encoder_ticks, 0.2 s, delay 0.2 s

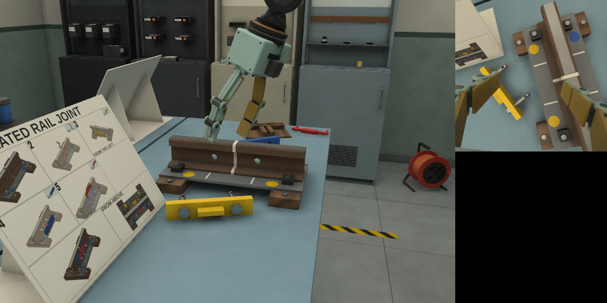R joints -6 39 108 -3 12 32, 878 84 172, 35 3 -94, -38 -91 -17, 121. Torso joints 157. Camera 631 1007 470, 24 -91 -34, -97 -26 0
1982,2491,3282,2019,2187,2417,121,157

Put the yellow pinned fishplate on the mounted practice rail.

1923,2522,3253,1863,2224,2790,153,157
